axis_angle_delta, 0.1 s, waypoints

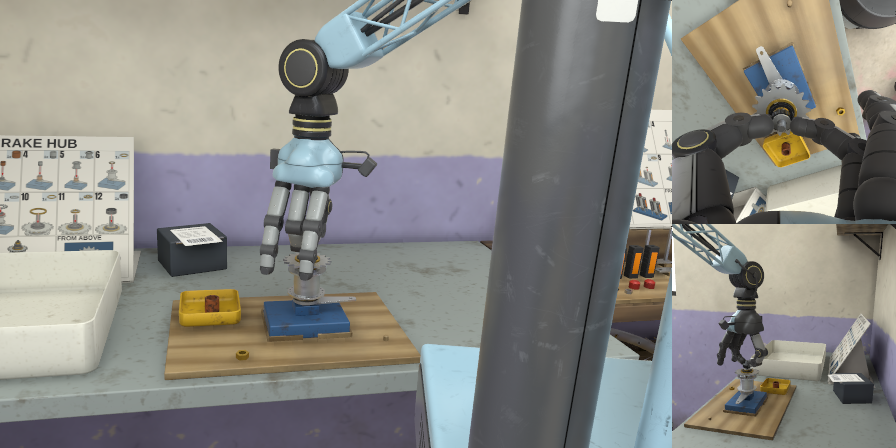R 610 386 152, 0 0 -100, -98 20 0, 17, tips 0 -24 158, 30 94 176, 0 17 160, -30 95 176. Camera -309 280 453, 96 6 -27, 8 -100 4

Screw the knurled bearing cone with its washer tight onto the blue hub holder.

position: 0.0 0.1 -0.1; rotation: -0.01 0.00 -1.00 24.9; gripper: 0.3; thumb: 0.0 0.8 -0.4; index: 0.0 0.0 0.0; middle: 0.0 -1.2 -0.6; ring: 0.0 0.0 0.0
